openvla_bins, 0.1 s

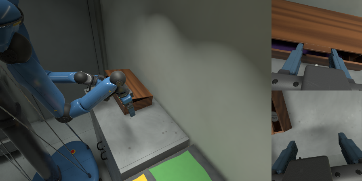R -41 98 941, 19 68 71, 46 57 -68, 94. L -176 -42 1192, 74 17 65, 46 57 -68, 60. Base. Camera 880, 0 -76 -65

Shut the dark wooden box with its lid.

128 128 128 128 128 128 255 127 133 131 130 129 126 140 128 128 128
